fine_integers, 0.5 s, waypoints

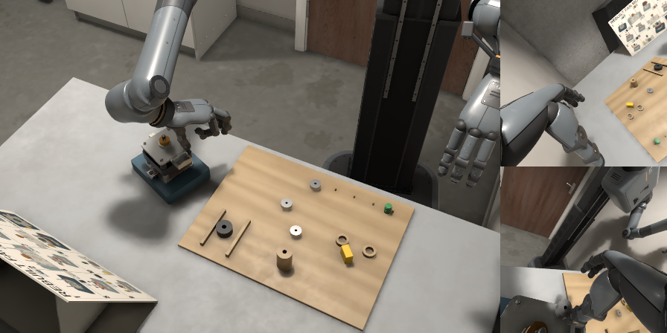R 406 -442 130, -10 15 -98, -57 80 18, 71, tips 14 5 124, 28 92 125, 6 93 124, -13 40 66. L 522 61 317, 0 0 -100, -93 36 0, 96, tips 17 13 122, 29 -106 123, 6 -107 125, -18 -107 121. Base. Camera 1204 -131 1038, -62 -16 -77, -21 98 -3
40631,-44242,12998,9419,-29325,-2670,7094,1352,491,12398,2771,9215,12489,560,9256,12447,-1313,4049,6650,52185,6113,31686,-17702,25947,-26,9600,1685,1264,12196,2906,-10601,12348,560,-10693,12458,-1799,-10703,12099,0,0,0

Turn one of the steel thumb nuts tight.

38646,-45680,12717,9380,-29310,-2612,7716,1966,-111,12339,2818,9300,12483,560,9246,12416,-1332,4047,6661,52173,6000,31660,-17713,25939,-36,9600,1685,1264,12196,2906,-10599,12348,560,-10691,12459,-1799,-10702,12099,-2,0,-17
